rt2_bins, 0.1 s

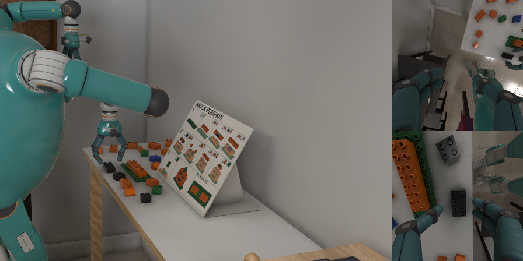R 338 -2 46, 0 1 -100, -97 23 0, 54, tips 0 -36 146, 12 35 146, -12 36 146. L 332 311 320, 0 1 -100, 0 -100 -1, 55, tips 0 37 146, 12 -36 147, -12 -36 147. Base. Camera -530 -1737 681, 56 78 -26, 82 -57 4

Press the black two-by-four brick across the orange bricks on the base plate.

0 127 128 123 128 128 128 192 128 128 128 128 128 128 128 128 128 128 128 128 128 128 128 143 128 128 128 128 128 128 128 128 128 128 128 128
